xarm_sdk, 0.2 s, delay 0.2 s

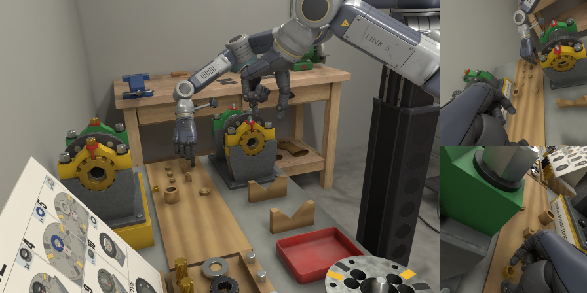R 532 -197 17, 0 0 -100, 21 98 0, 15, tips 15 26 124, 15 68 125, 7 44 74, -10 40 66, -22 39 59. L 439 201 289, 0 0 -100, -50 87 0, 27, tips 15 -17 124, 15 -76 125, 6 -43 74, -10 -40 66, -22 -39 60. Base. Camera 720 835 505, -25 -89 -39, -96 29 -5
right.set_servo_cartesian([531.8, -197.4, 16.9, 179.9, 0.0, 168.0])
right.set_gripper_position(136)
right.move_thumb(15.2, 25.5, 124.2)
right.move_index(15.2, 68.1, 125.4)
right.move_middle(6.5, 43.7, 74.1)
right.move_ring(-9.8, 40.2, 65.9)
right.move_little(-21.5, 39.3, 59.5)
left.set_servo_cartesian([439.1, 200.7, 289.3, 180.0, 0.3, -150.0])
left.set_gripper_position(242)
left.move_thumb(14.7, -17.4, 124.4)
left.move_index(15.2, -76.0, 125.1)
left.move_middle(6.4, -43.4, 74.2)
left.move_ring(-10.0, -40.0, 65.9)
left.move_little(-21.7, -39.1, 59.5)
base.move(0.0, 0.0, 0.0)

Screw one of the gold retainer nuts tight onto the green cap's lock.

right.set_servo_cartesian([531.8, -197.5, 16.8, 179.9, 0.0, 168.0])
right.set_gripper_position(48)
right.move_thumb(14.3, 32.3, 124.2)
right.move_index(15.3, 60.1, 125.5)
right.move_middle(6.4, 43.4, 73.6)
right.move_ring(-10.6, 40.3, 65.7)
right.move_little(-20.5, 39.4, 59.5)
left.set_gripper_position(240)
left.move_thumb(14.8, -17.2, 124.4)
left.move_middle(6.4, -43.3, 73.9)
left.move_ring(-9.5, -40.1, 66.0)
left.move_little(-21.4, -39.1, 59.3)
base.move(0.0, 0.1, 0.0)
